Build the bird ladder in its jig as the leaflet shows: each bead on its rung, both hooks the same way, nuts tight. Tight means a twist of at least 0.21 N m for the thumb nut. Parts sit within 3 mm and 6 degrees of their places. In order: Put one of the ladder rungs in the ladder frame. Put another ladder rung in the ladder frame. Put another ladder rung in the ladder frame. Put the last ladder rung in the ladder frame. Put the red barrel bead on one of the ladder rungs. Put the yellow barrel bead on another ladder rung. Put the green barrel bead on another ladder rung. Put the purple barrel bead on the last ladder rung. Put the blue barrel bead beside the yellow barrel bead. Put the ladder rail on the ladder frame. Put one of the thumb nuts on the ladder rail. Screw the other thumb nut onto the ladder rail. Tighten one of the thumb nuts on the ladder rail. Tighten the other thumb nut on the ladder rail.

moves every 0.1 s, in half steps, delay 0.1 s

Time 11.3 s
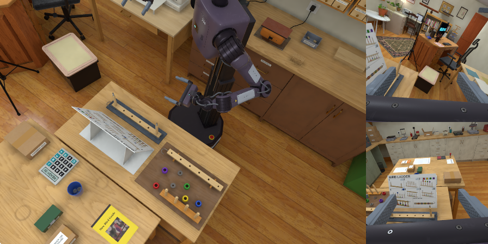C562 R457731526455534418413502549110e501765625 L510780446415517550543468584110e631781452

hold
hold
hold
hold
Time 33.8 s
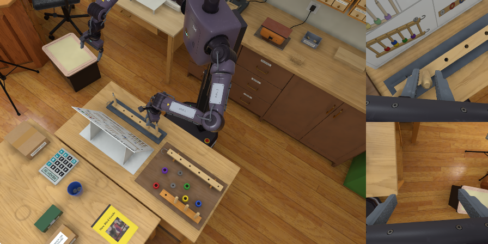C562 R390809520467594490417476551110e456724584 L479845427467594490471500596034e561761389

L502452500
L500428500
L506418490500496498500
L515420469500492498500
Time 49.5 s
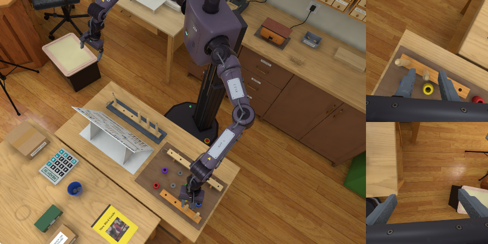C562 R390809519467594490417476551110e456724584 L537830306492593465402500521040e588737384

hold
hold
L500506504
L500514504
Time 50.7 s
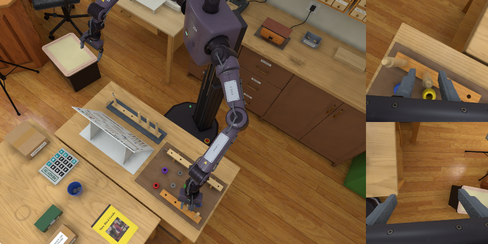C562 R391809519467594490417476551110e456724584 L537845306493593465402500521040e583744384

hold
L502496502500500500460
hold
hold
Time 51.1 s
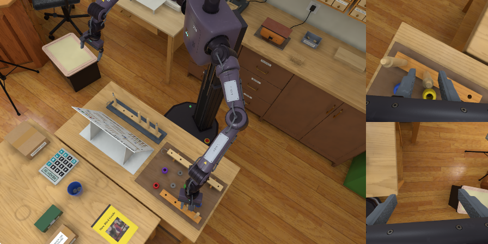C562 R391809519467594490417476551110e456724584 L537845306493593465402500521040e583745384

hold
hold
hold
hold
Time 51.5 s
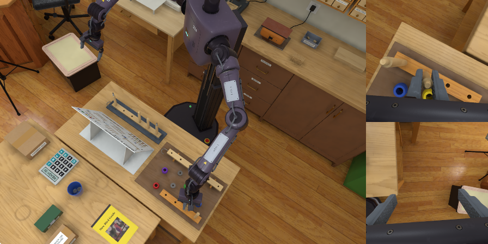C562 R391809519467594490417476551110e456724584 L537845306493593465402500521015e583745384

L502498504
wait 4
L502496506
hold
hold
L502484506
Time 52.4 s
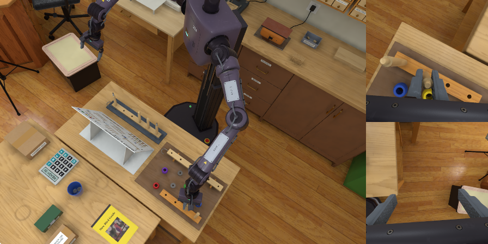C562 R391809519467594490417476551110e456724584 L537845307492593464402500521015e583744384

L502466506
L504442506
L502428510500502500500
L493426532500508500500
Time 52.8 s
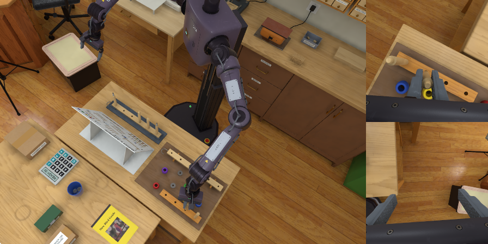C562 R390809519467594490417476551110e456724584 L537839307493593464402500521015e586741384

L484436559500512500500
L479462585500518500500
L475486599502522500500
L472498605502524500500
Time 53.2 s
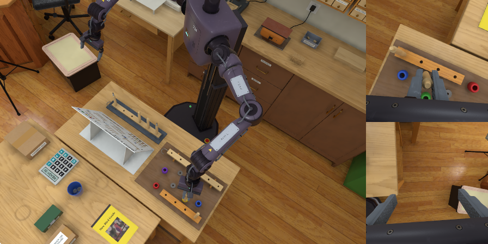C562 R391809519467594490417476551110e456724584 L533826321489593465405501532015e597729386

L472502607500524500500
L472502607500524502500
L472500607502522502500
L474500607502524500500e508500502
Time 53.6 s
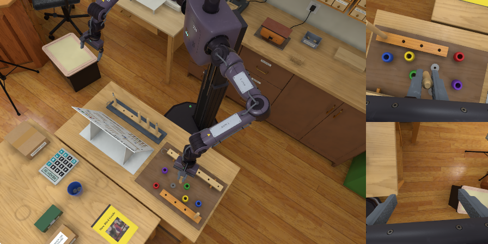C562 R391809519467594490417476551110e456724584 L527826341483593467412500547015e601724388

L474500607500524500500
L472498605500524500500
L474502607500524500500
L472500607500524500500
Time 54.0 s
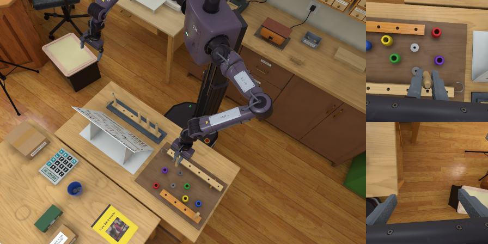C562 R391809519467594490417476551110e456724584 L521826364478593471422500562015e602723388

L472500607502522500500
L472500605502522500500
L474500605500524500500
L474500605500524500500
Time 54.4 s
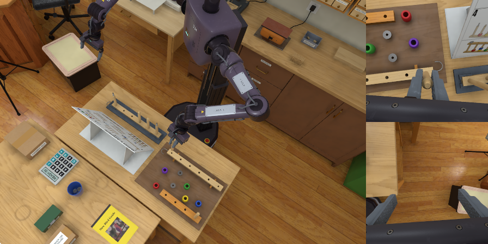C562 R390809519467594490417476551110e456724584 L514827390472593477435500576015e598728386

L474502607500524500500
L472502607500524500500
L470500605500524500500
L460500601500524500500e418570493
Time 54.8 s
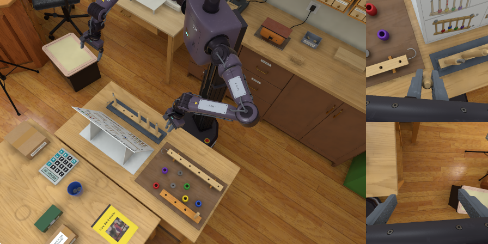C562 R391809519467594490417476551110e456724584 L509827411469593481449500586015e590737384

L449502592500526500500
L433502582500526500500
L423502575500526500500
L418500569500528500500
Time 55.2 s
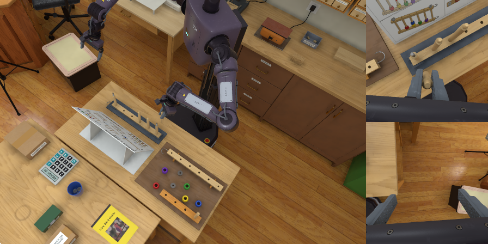C562 R390809519467594490417476551110e456724584 L495828433466593489469500595015e565755386

L416502565500528500500
L414502561500526502500
L416504555500524502500
L419512533500516500500
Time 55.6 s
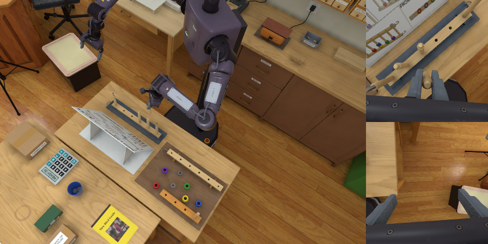C562 R390809520467594490417476551110e456724584 L475829447464593496489500599015e546763394

L424520511
L432524494
L444524486
L459520485502498502500
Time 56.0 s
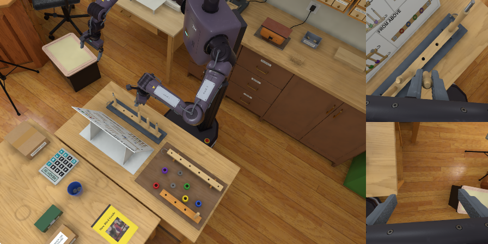C562 R390810520467594490417476551110e456724584 L460833450465594497494500600015e538764398

L470520487
L484522491500498502500
L494522496
L500514498
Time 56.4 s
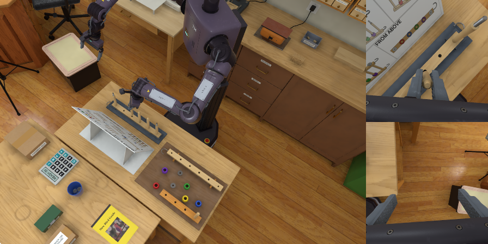C562 R390809520467594490417476551110e456724584 L453838447464593498493500600015e536765400

hold
hold
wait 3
L502498498
hold
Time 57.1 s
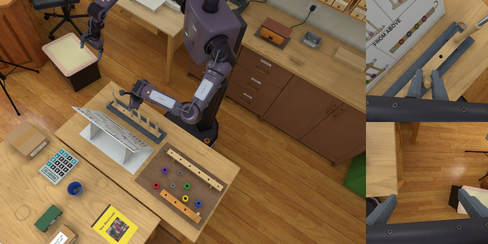C562 R390809520467594490417476551110e456724584 L452840447464593497493500600015e536766401

hold
hold
L502502498
L502506498
L502510500
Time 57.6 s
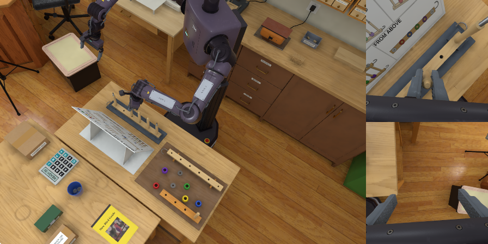C562 R390809520467594490417476551110e456724584 L452841446464593497493500600015e536766401

L502510500
L504510500
L504512500
L502512500
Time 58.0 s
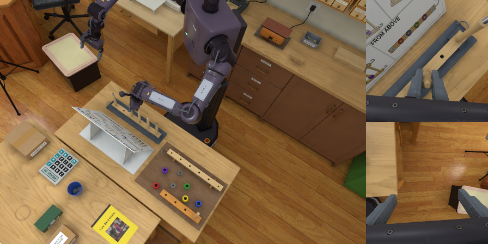C562 R390809520467594490417476551110e456724584 L452843447464593497493500600015e536767401

L502510500
hold
L504500500
hold
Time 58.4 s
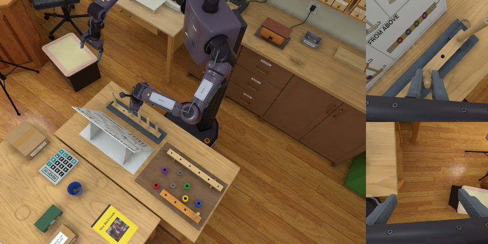C562 R390809520467594490417476551110e456724584 L452845447464593497493500600015e536767401

hold
L502500500500500500512
hold
hold
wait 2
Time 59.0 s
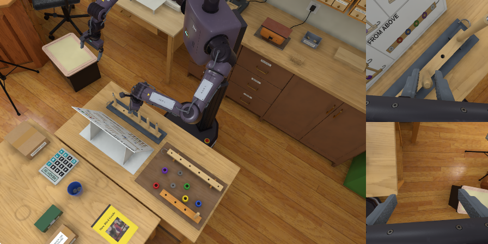C562 R390810520467594490417476551110e456724584 L452845447464593497493500600027e536768401

hold
L504488498500500500513
L504472498
L502446500
L502422500
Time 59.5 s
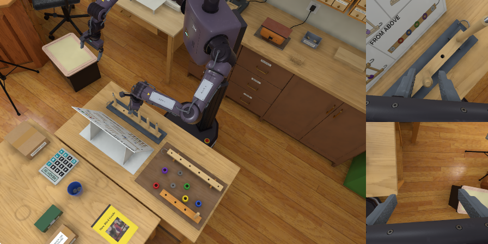C562 R390809520467594490417476551110e456724584 L452841446464593497493500600040e536766400

L510414486500496500500
L525424463500490500500e507454470
L542448435500484500500e530448457
L557476414500478500500
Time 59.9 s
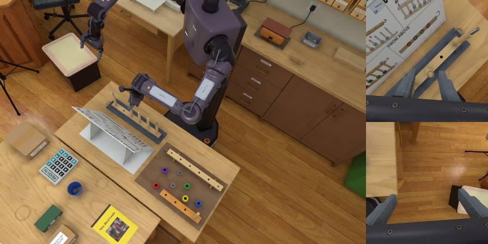C562 R390810520467594490417476551110e456724584 L454826443464593496489500599040e536760397

L565496406500474500500
L565500404500474500500
L563500404500476500500
L561500406500476500500
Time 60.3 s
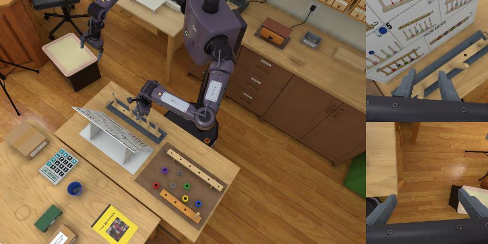C562 R391809519467594490417476551110e456724584 L467823423465593490471500596040e552753387

L563500408500474500500
L563498408500474500500
L563500406500476500500
L563500406500476500500
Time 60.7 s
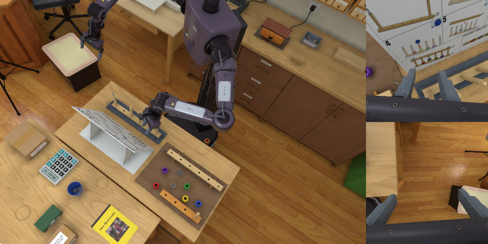C562 R390809519467594490417476551110e456724584 L482823400468593482451500587040e575744383

L563498406500476500500
L563498406498476500500
L563500408498474500500
L563500408500474500500
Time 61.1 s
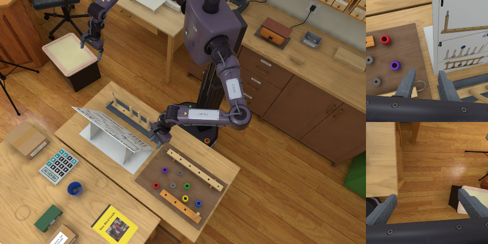C562 R391809519467594490417476551110e456724584 L494823381471593477438500578040e586738383

L563498408500476500500
L563498408500476500500
L563498408500474500500
L565498408498474500500
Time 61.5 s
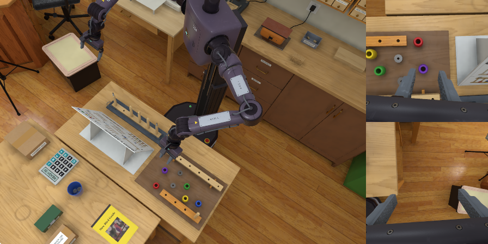C562 R391809519467594490417476551110e456724584 L508823360476593472424500565040e595731385

L565500408498476500500
L563498410500476500500
L563498410500474500500
L563498410498474500500
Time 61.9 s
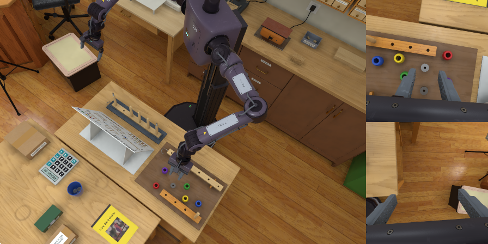C562 R391809519467594490417476551110e456724584 L522824339482593468413500549040e598727387

L563498410498476500500
L563498410498476500500
L563498410498476500500
L563498412500476500500
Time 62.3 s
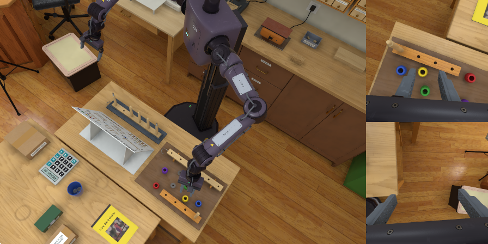C562 R391809519467594490417476551110e456724584 L537824316489593464404500530040e596729386

L559502420500476500500
L548510436498480500500
L534520457498488500500
L519526479498494500500
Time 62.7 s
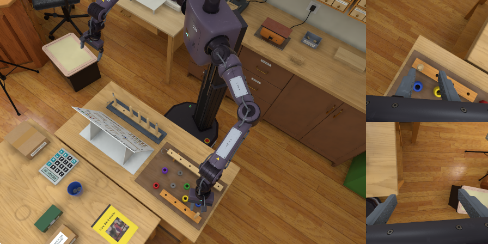C562 R391809519467594490417476551110e456724584 L549826299495593463401500514040e590736384

L508522492
hold
hold
hold
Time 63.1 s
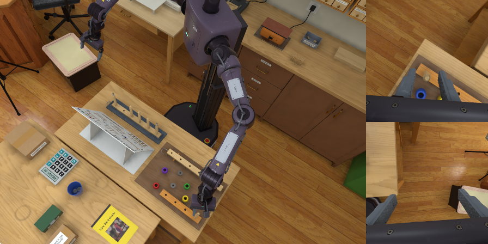C562 R390809519467594490417476551110e456724584 L550830297495593463401500512040e588738384

hold
L502498504
hold
L500498508
hold
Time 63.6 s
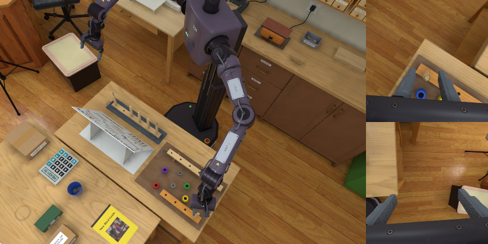C562 R391809519467594490417476551110e456724584 L550830297495593463401500513040e588738384

hold
hold
L502506504
L502516504
L502530502
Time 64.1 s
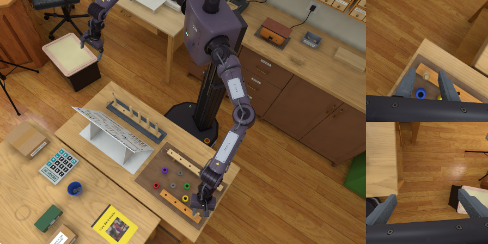C562 R391809519467594490417476551110e456724584 L550831297495593463401500512040e588738384

L502540502
L500546504
L500542504
L502532504
